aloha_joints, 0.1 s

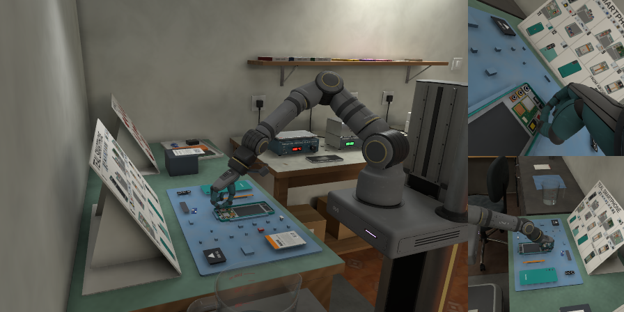R joints 72 49 65 110 -73 21 26, 534 -100 15, 3 1 -100, 99 13 3, 0, tips 14 33 90, 16 42 92, 5 36 58. Torso joints 522. Base. Camera 804 749 452, -32 -90 -30, -94 33 1
[1.256, 0.859, 1.141, 1.918, -1.266, 0.372, 0.456, 0.00, 0.014, 0.033, 0.090, 0.016, 0.042, 0.092, 0.005, 0.036, 0.058, 0.522, 0.000, 0.000, 0.000]

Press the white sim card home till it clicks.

[1.267, 0.903, 1.158, 1.907, -1.251, 0.384, 0.375, 0.00, 0.015, 0.035, 0.089, 0.017, 0.040, 0.090, 0.005, 0.036, 0.058, 0.522, 0.000, 0.000, 0.000]
